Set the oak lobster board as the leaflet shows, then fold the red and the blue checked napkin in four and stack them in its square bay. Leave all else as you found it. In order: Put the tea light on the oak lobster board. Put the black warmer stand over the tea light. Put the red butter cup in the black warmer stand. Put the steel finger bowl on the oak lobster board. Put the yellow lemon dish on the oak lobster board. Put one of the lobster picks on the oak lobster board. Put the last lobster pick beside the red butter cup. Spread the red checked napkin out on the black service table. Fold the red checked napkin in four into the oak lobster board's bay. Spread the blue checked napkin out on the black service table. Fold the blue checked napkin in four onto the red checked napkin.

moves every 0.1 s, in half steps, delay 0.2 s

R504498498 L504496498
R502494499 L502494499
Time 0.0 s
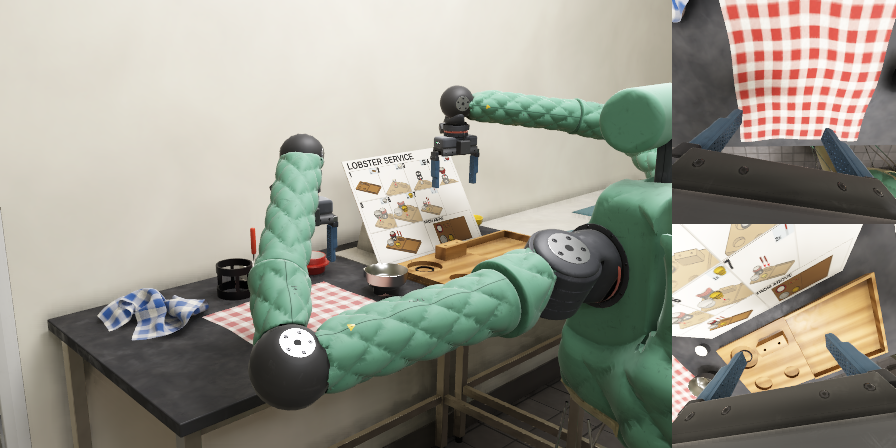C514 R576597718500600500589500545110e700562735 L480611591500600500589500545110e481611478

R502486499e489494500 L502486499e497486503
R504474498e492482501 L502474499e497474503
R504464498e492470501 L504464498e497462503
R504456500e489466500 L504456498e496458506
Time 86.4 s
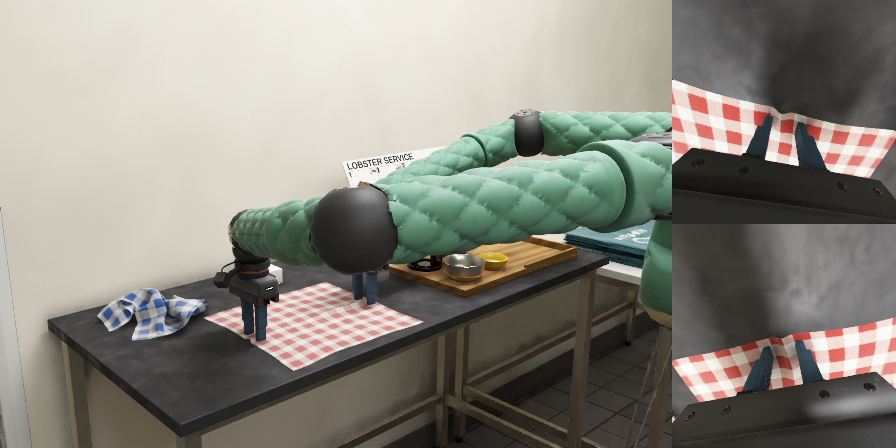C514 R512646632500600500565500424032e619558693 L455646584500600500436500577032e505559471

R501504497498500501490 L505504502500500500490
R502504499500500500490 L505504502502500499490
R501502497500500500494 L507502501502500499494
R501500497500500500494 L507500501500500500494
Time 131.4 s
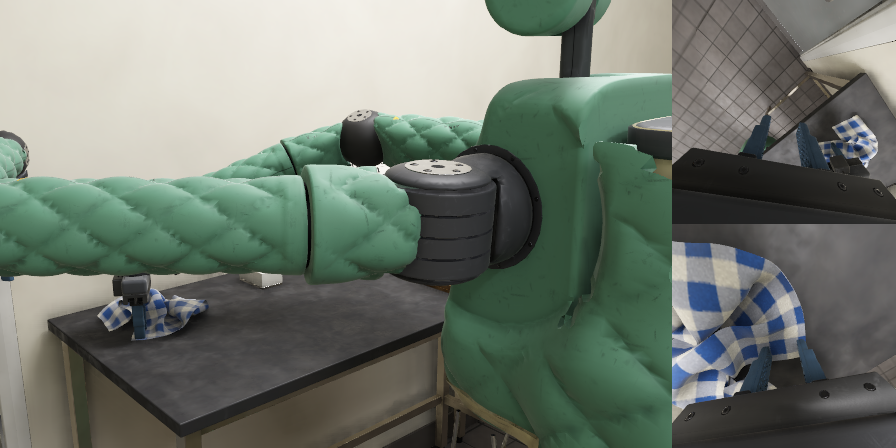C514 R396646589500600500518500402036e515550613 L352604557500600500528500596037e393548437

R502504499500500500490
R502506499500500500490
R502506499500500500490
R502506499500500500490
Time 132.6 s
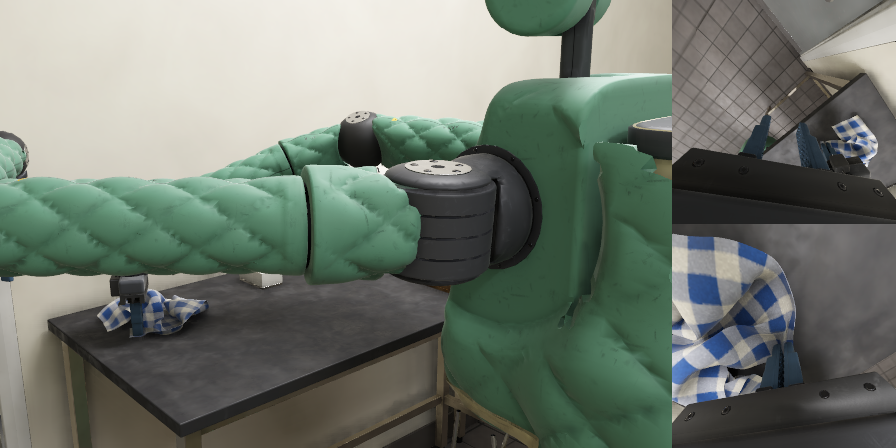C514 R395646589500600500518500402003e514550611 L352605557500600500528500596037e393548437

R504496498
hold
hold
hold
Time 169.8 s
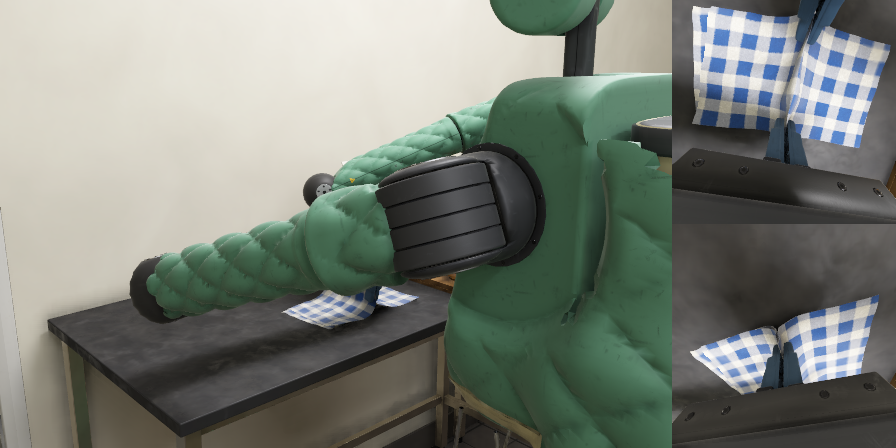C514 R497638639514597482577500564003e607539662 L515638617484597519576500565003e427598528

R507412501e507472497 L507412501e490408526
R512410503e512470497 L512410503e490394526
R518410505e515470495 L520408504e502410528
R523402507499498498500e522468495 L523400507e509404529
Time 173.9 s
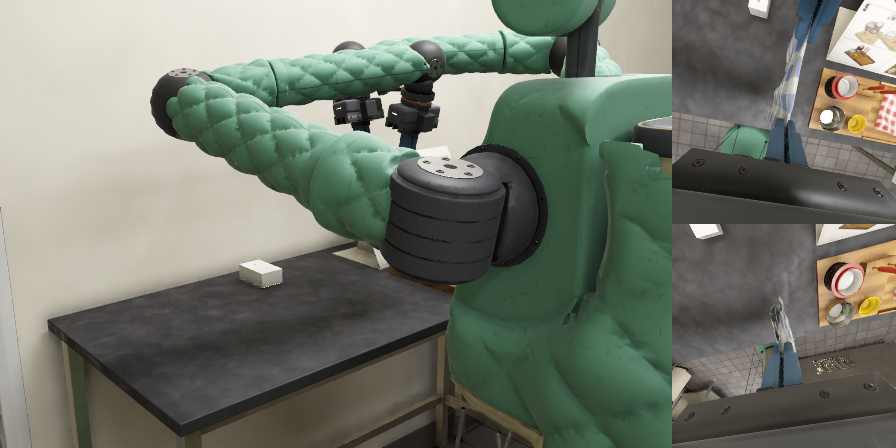C514 R514567647516597482576499565003e633509657 L533567625485597518576500565003e437526547

B498473500
B498469501
B498464501
B498461500
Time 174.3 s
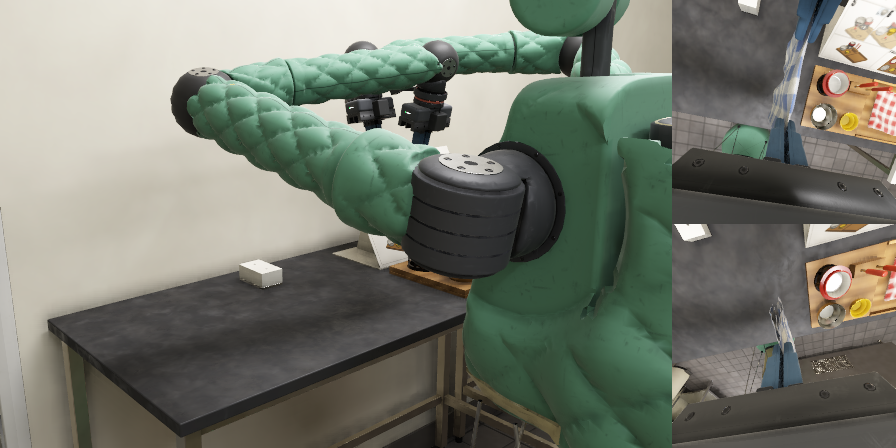C514 R522567653516597482576500565003e640509662 L541567631485597518576500565003e445526553

B498457500
B497455501
B497452501
B497448501
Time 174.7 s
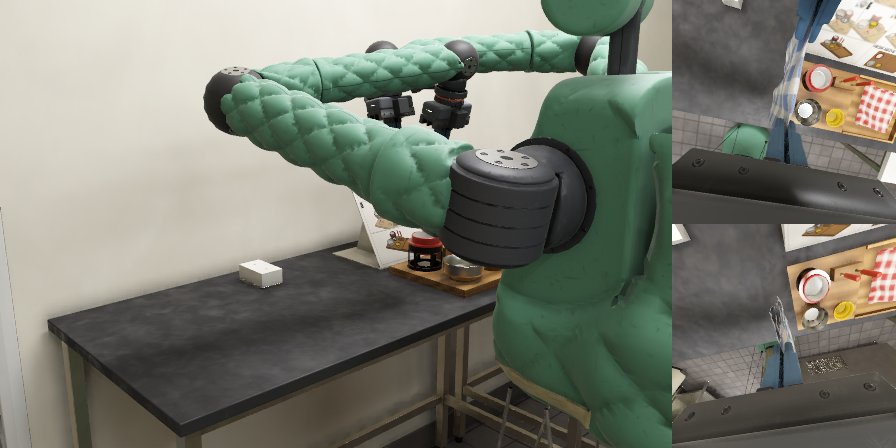C514 R535567662516597482575499566003e653509673 L554567640485597518576500565003e458526563

B497447501
B497446500
B497447500
B497445501
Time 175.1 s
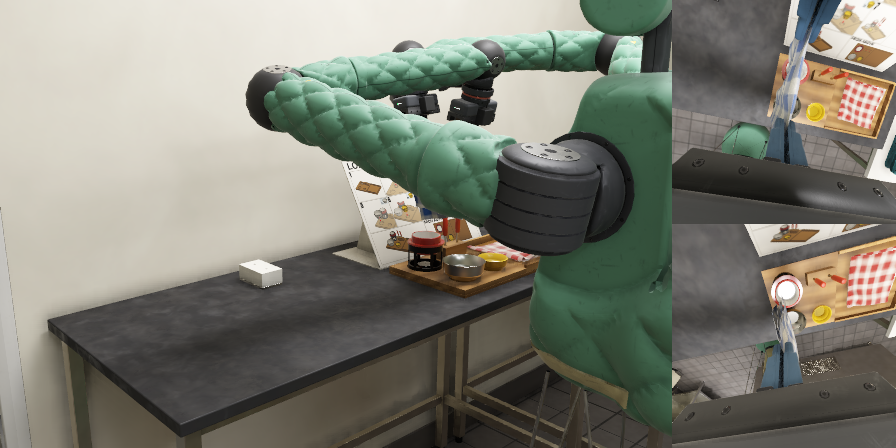C514 R552567675516597482575500566003e670509686 L571567653485597518576500565003e475526575

B497446501
B497446501
B497449501
B497451500
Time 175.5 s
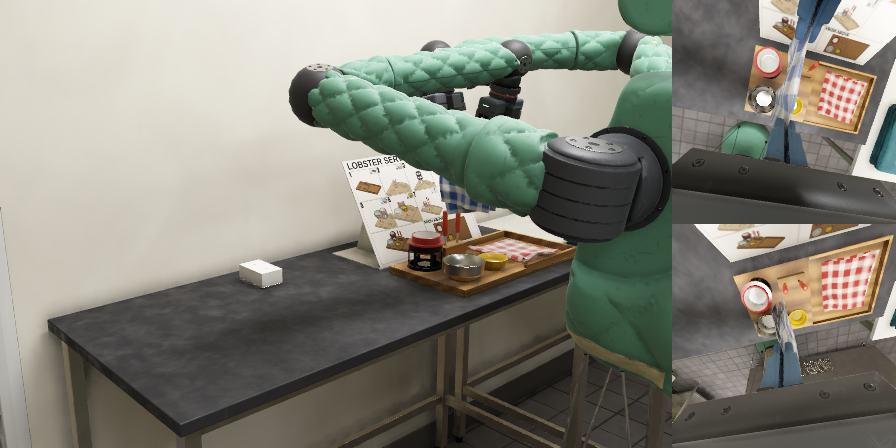C514 R570567689516597482575500566003e688509700 L589567667485597518576500565003e493526588

B497452500
B497455501
B498458501
B498461501
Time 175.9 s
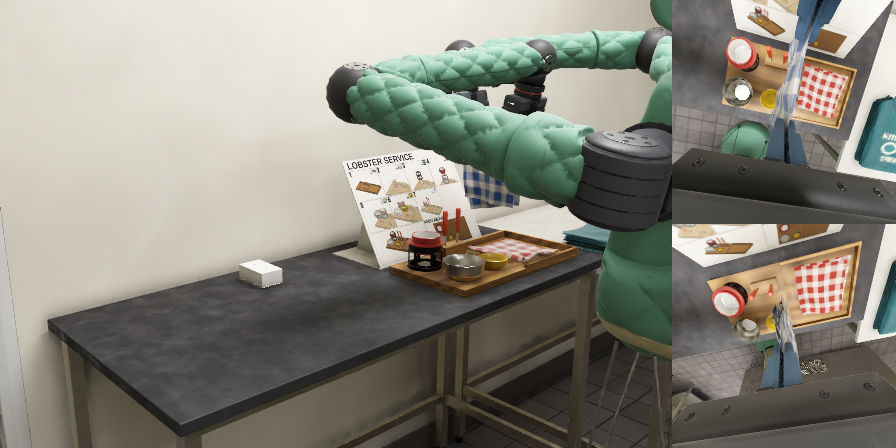C514 R587567701516597482575500566003e704509712 L606567679485597518576500565003e510526601

B498465500
B498470500
B499475500
B499479501
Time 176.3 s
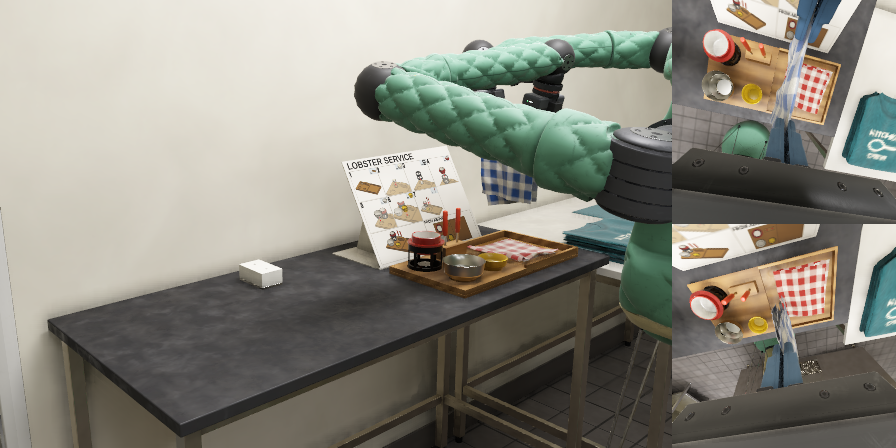C514 R600567712516597482575500566003e717509723 L619567690485597518575500566003e523526610

B499484501
B499489500
B500494500
hold
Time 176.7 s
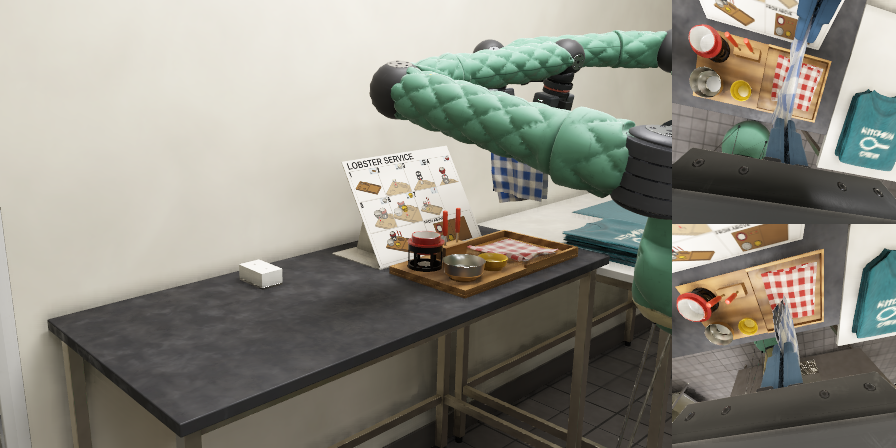C514 R607567717516597482575500566003e724509728 L626567695485597518575500566003e530526615

hold
hold
hold
hold
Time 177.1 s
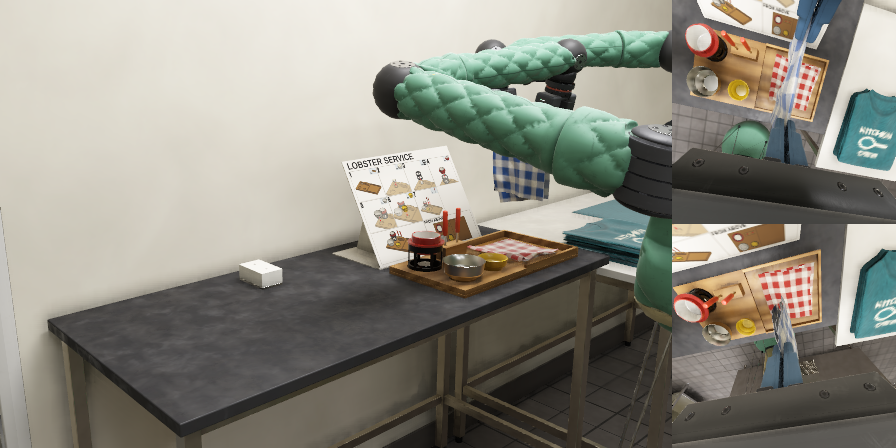C514 R608567718516597482575500566003e725509729 L627567696485597518575500566003e531526617

L501498497
hold
hold
hold
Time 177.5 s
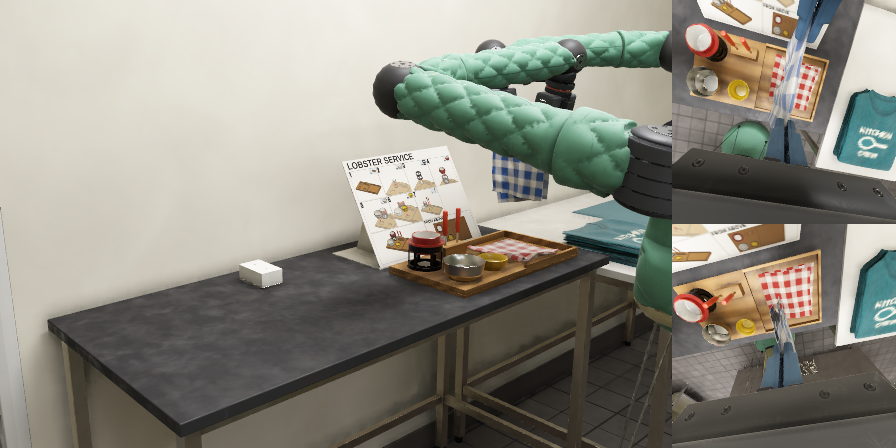C514 R608567718516597482575500566003e726509729 L627567696485597518575500566003e532526617

hold
hold
R512508508 L513508509
R524522524 L526520523
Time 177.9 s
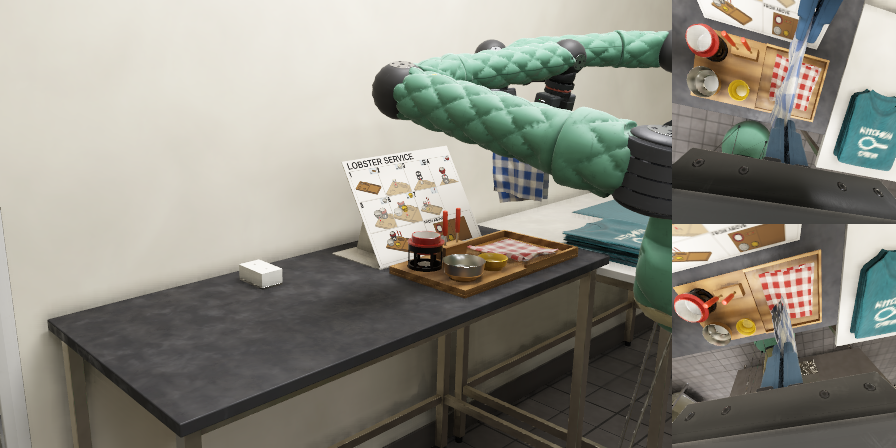C514 R608567718516597482575500566003e726509729 L627567696485597518575500566003e531526617

R541538543 L540536541
R553548555e536536508 L551548554
R558556561e540538506 L558556561
R559556563502502499500e542540505 L561558562
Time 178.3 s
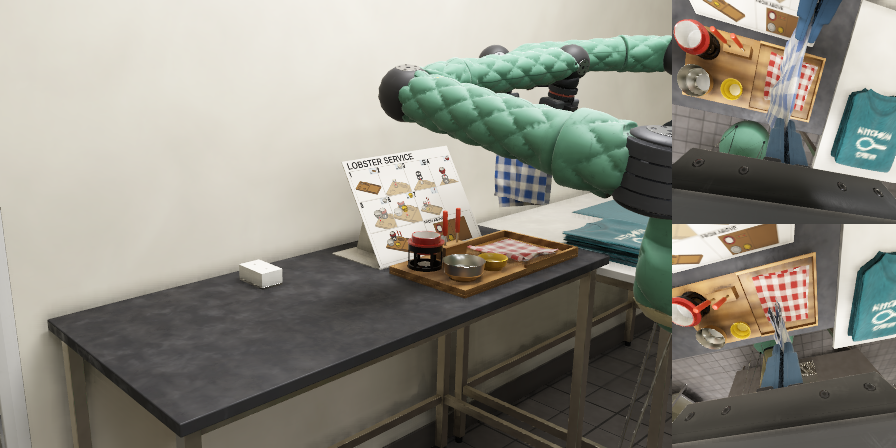C514 R613572723516597482575500566003e731513730 L632572701485597518575500566003e536528622

R559556563e541542503 L559558563
R558556561e538540502 L558556561
R559558563e536540501 L560558561
R559556563501500502500e531538501 L559556563503502501500
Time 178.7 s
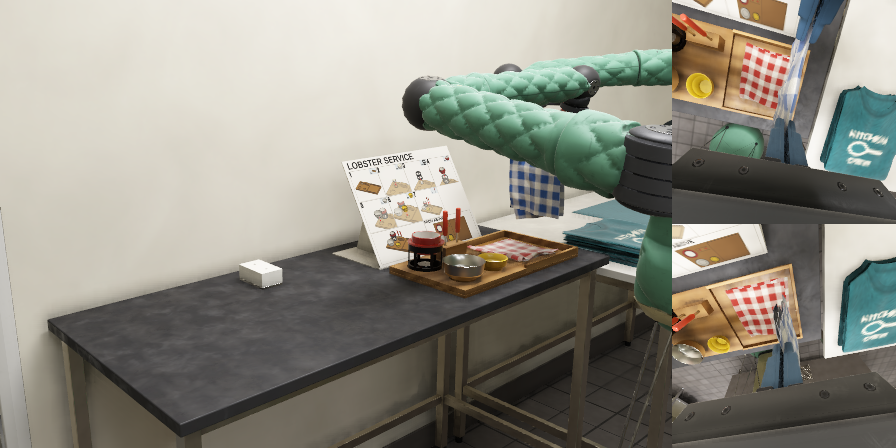C514 R626585737516597482575500566003e742520731 L644585716484597517575500566003e550535634

R559558563e533540500 L559560563
R554558557500502500500e521536502 L553560555
R524562529e496530506 L524562529
R486558493e470522511 L486558493
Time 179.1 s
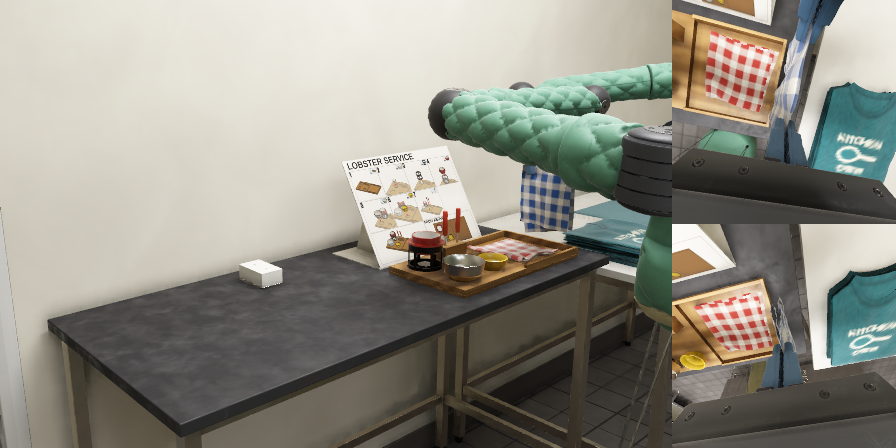C514 R639598752515597482575500566003e752528730 L657598730484597517576501565003e565542644

R454538461 L455540463
R439516447 L439516448
R436508441 L438508440e436512465
R442506445502500499500 L444508444501500497500e437508463
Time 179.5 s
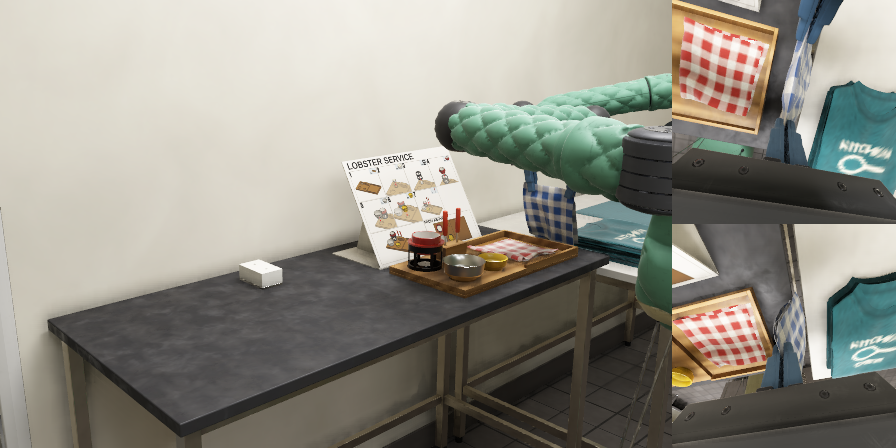C514 R638610753516597482576500565003e750532731 L657610731484597518576500565003e565548644

R446510448504500498500e431502512 L447512450507500490500
R450518452506500495500e428502511 L448518453512500483500
R450518457507500492500e425498510 L449520455515500480500
R451526454507500492500e423506509 L451526454517500479500
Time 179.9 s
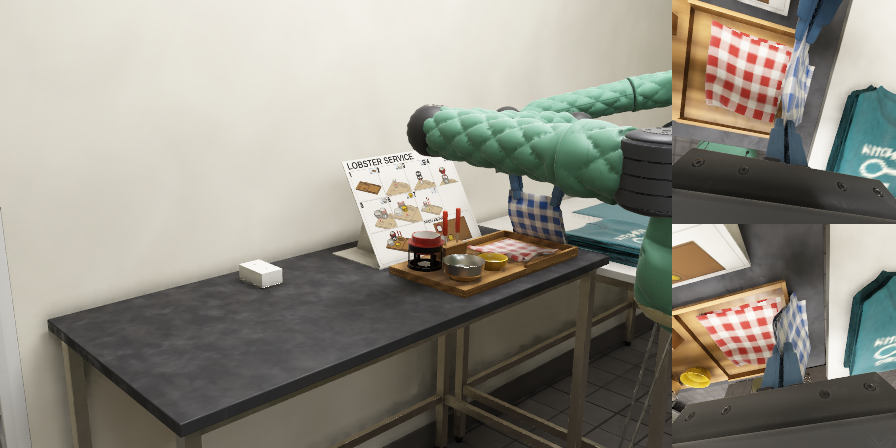C514 R625613742517597483576498565003e738531733 L644613720487597521576496565003e549550634

R452526458507500492500e422510507 L455526459518500481500
R458528460506500493500e425512505 L460530461516500482500
R464530464506500493500e429514503 L464532464514500483500
R467534466506500493500e428516502 L466534467514500483500
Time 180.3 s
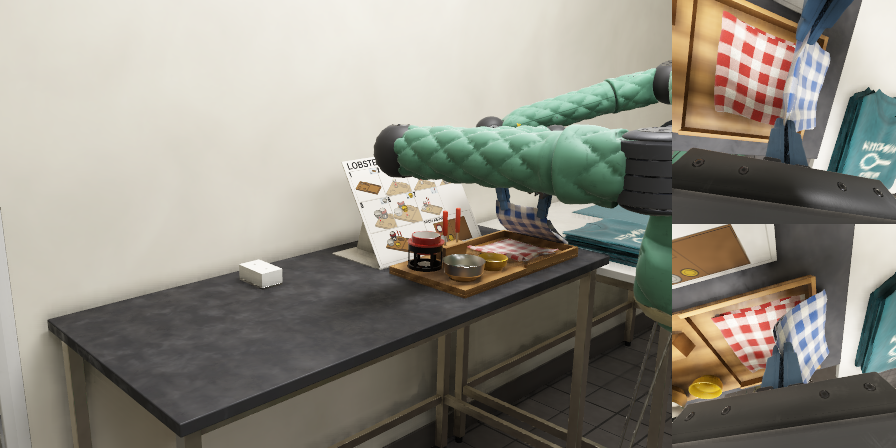C514 R614619733523597488576490565003e724530735 L633619711501594533574477563003e530559619

R469534470506500495500 L469534470513500485500
R470530472505500496500 L470532472510500489500
R472528473503500497500 L472530473507500492500
R474528477504500498500 L475528474506500493500
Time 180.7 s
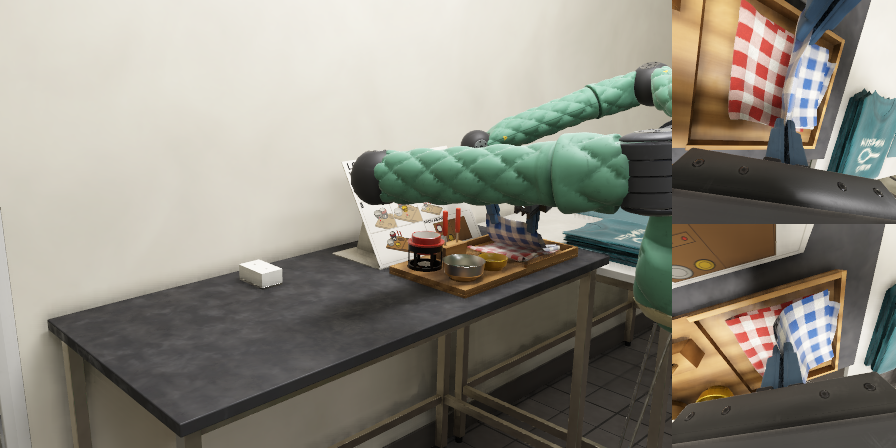C514 R607627726527596492575484564003e712532735 L626626704513590542570462560003e519570605

R477526478504500498500 L479526477506500493500
R480520480 L480520480505500496500
R487510486 L488512488
R498502495
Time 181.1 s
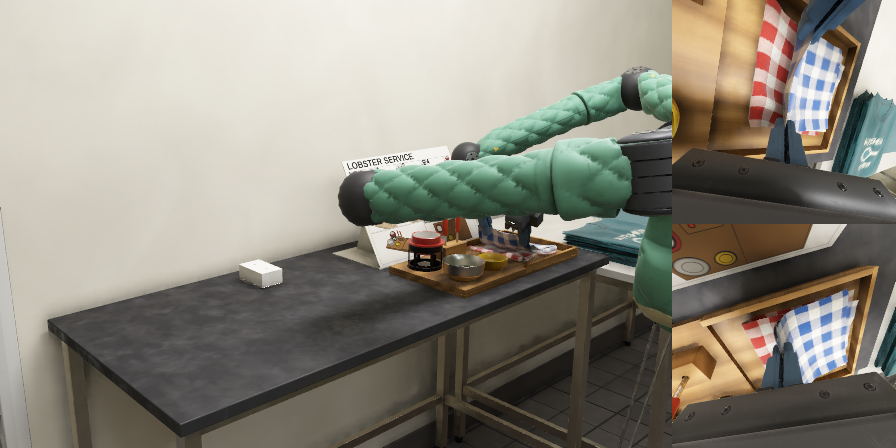C514 R601633721530595494574481564003e703534735 L620633699518587547568455558003e513578594

hold
hold
hold
hold
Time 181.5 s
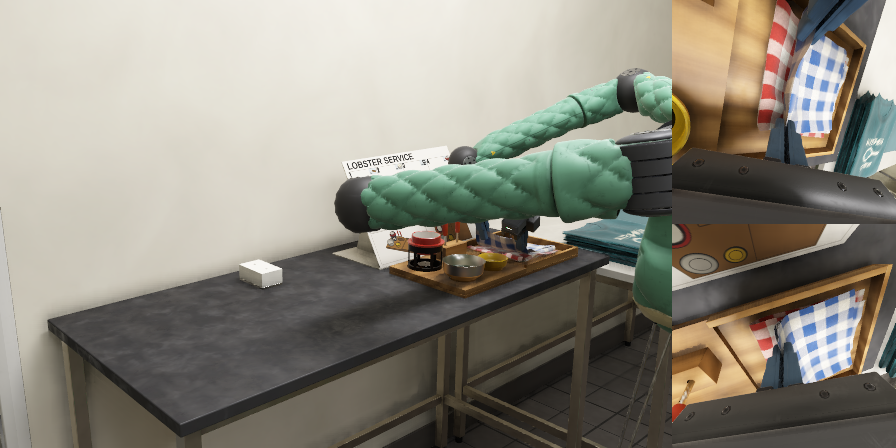C514 R600635720530595495574481564003e701535735 L619635698518586547567454558003e512579592

hold
hold
hold
R501496497500500500520 L501496497500500500519
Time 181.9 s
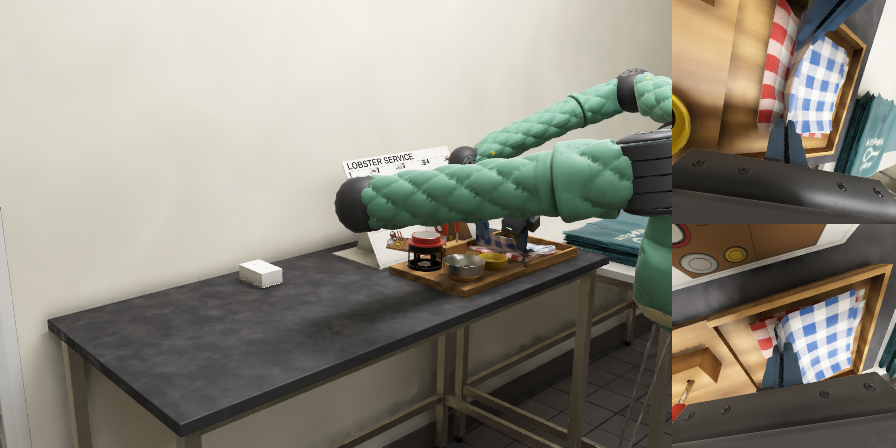C514 R600635720530595495574481564003e701535735 L618635698518586547567454558003e512579592

hold
hold
L500498496
hold
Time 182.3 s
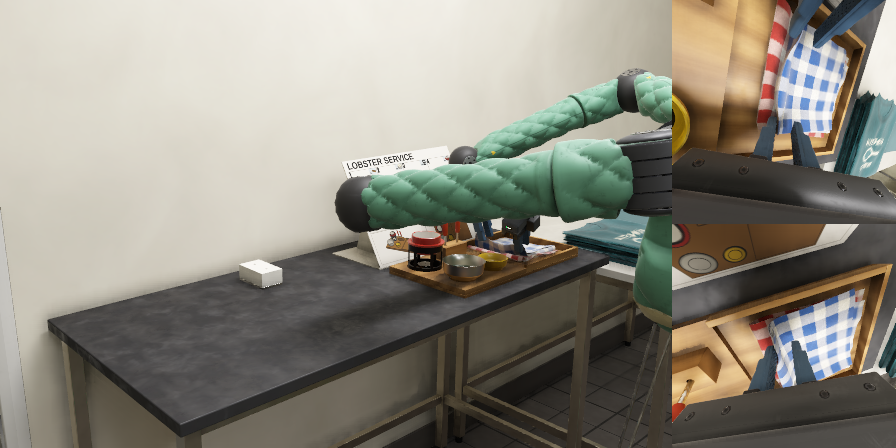C514 R600635720530595494574481564023e701535735 L619635698518586547567454558022e512579592

R495484498498500501500 L495486489495500504500
R488466499495500504500e493496499 L490470478489500514500
R488464497493500508497e500498500 L490468478481500522500
R491478495492500510494 L493484484478500525495
R496508495490500511500 L493508499475500527500
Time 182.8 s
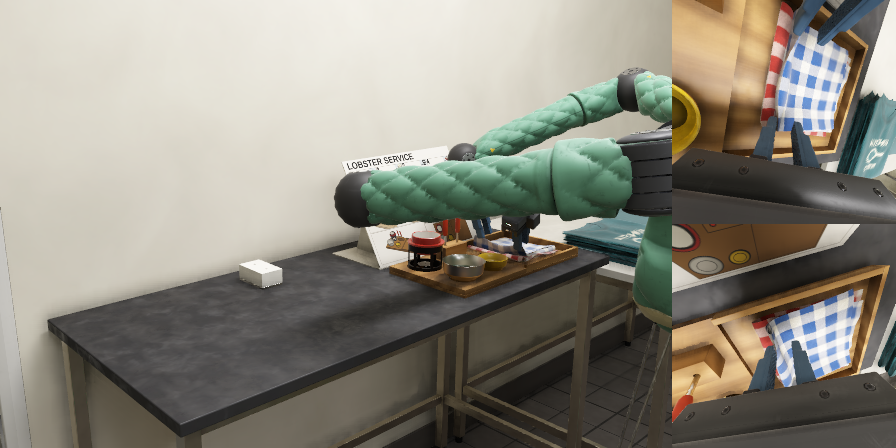C514 R598632720528596493575483564023e702534735 L617632696514589544569460560022e512575593

R499536494490500511500 L495532513474500529492e547468571
R504548494492500510500 L497544517477500526500
R504544494493500510500 L498538514481500522500
R503534492494500507500 L499530507487500515500
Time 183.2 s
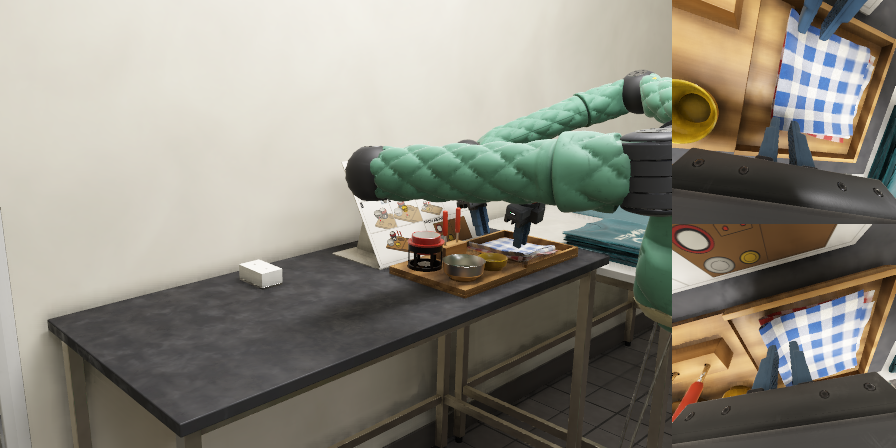C514 R598633719521597486575493565017e706538735 L616634696496596527575485564014e519565606

R501522493499500503497 L500522500
R499514494 L498514496
hold
hold
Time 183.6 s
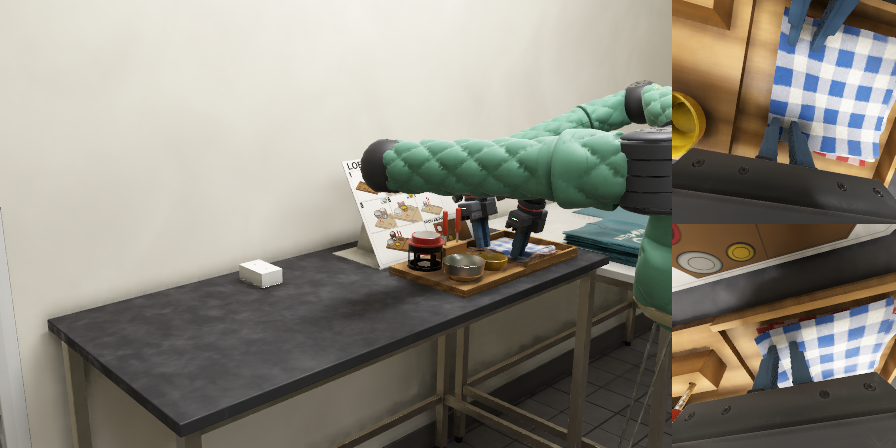C514 R598642719516597482576500565014e708543736 L616642698485597518576500565014e525565613

R502500499
hold
hold
hold
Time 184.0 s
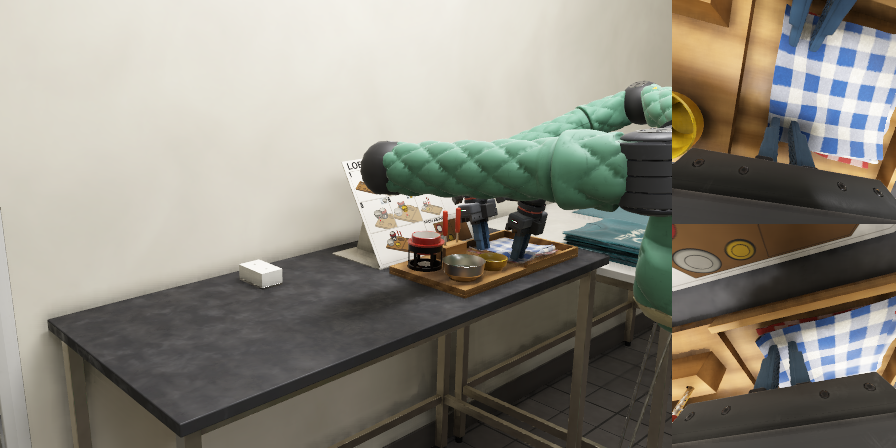C514 R598642719516597483576499565014e708544736 L616643698485597518576500565014e525565613

R501484497e488494499 L501482497
R501464497 L501464497
R500440500 L501442497
R503426501500500500514 L505428498500500500514e499466503
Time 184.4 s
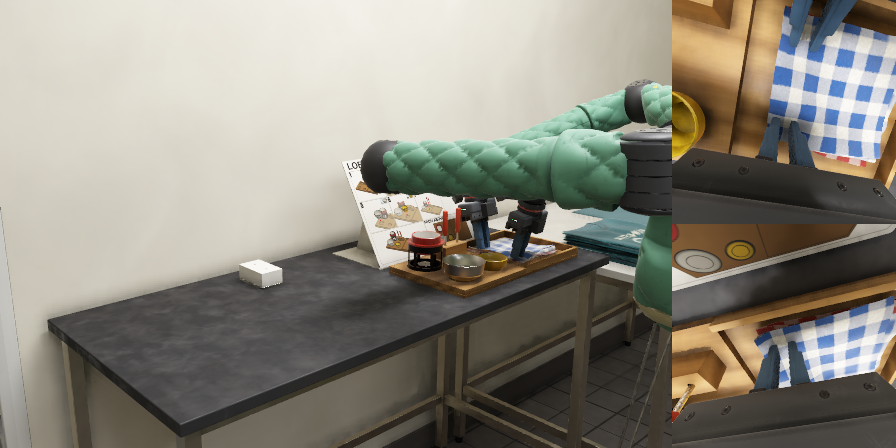C514 R598640719516597482576499565014e708543736 L616640698485597518576500565014e525565613

R507414506 L513416499501500502500e508452512
R510408513500500500528e512470497 L521410502501500502529
R512408517e514466496 L527408501
R511406519500502500512e509468496 L528404503500500500512
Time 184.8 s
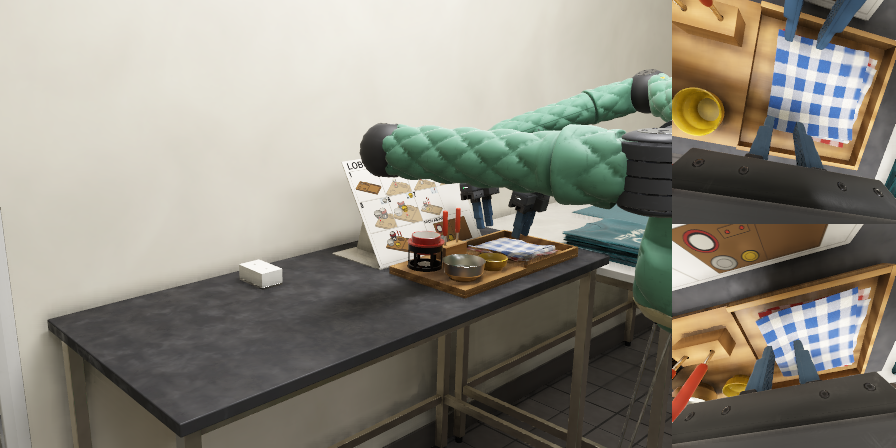C514 R599625720516597482576499565038e712536736 L617625698485597518576500565038e525556614

R513416518e509478496 L525414502
R511418519500500500505e509476496 L523420503500500500505
R508440512 L520440500
R504462505 L513460499
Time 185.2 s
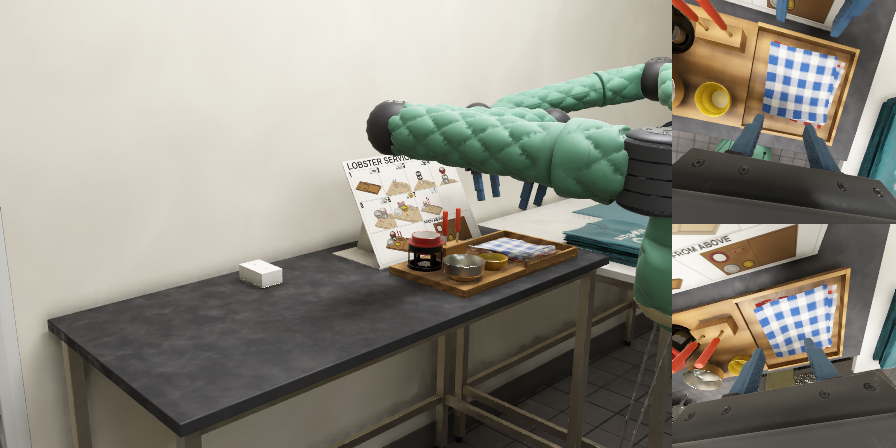C514 R602606725515597482576500565060e717528734 L623606700485597518576500565060e528545617

R503480501499500498500 L504480498
hold
hold
hold
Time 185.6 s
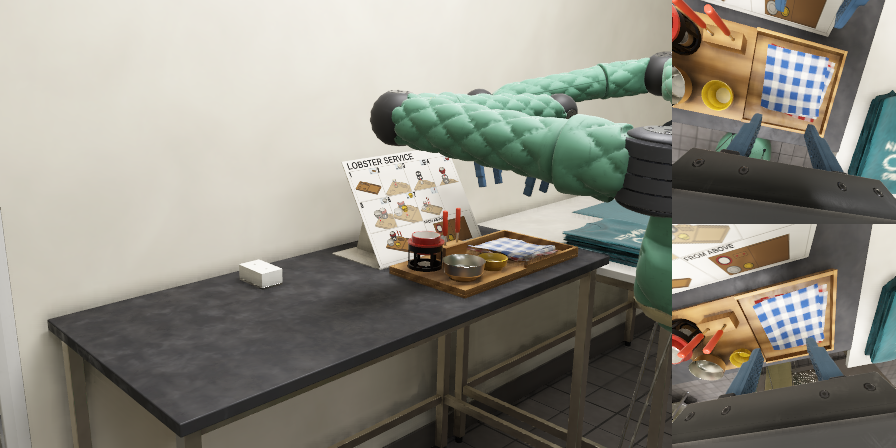C514 R603599727516597482576500565060e719524734 L625599700484597518576500565060e530540619

hold
hold
R501496497 L503496497
R501496497
hold
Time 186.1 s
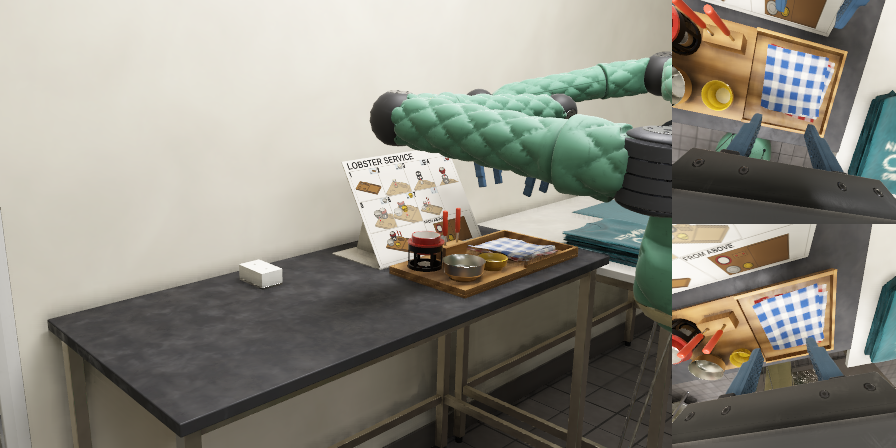C514 R603599727516597482576500565060e719524734 L625599700485597518576500565060e530540619

hold
hold
hold
L501496497
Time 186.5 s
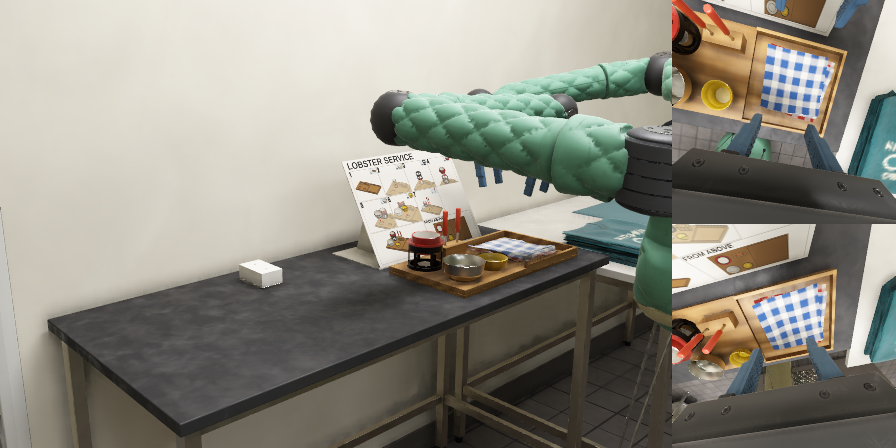C514 R603599727516597482576500565060e719524734 L626599700485597518576500565060e531540619

hold
hold
hold
hold
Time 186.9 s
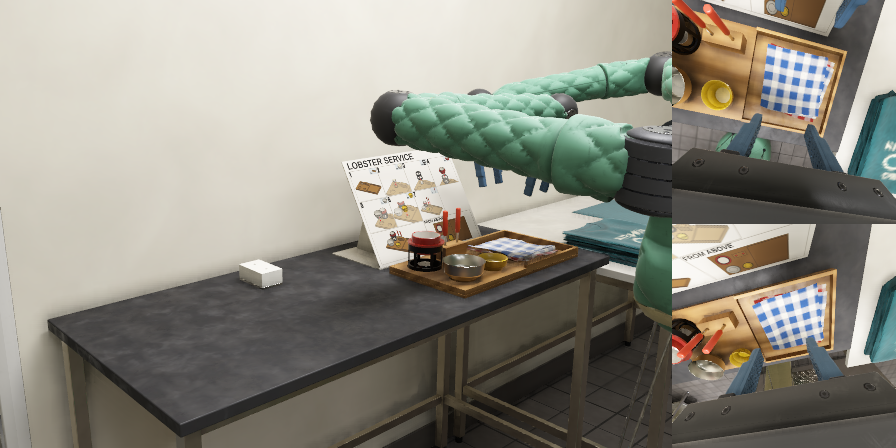C514 R603599727516597482576500565060e719524734 L626599700485597518576500565060e531540619

done
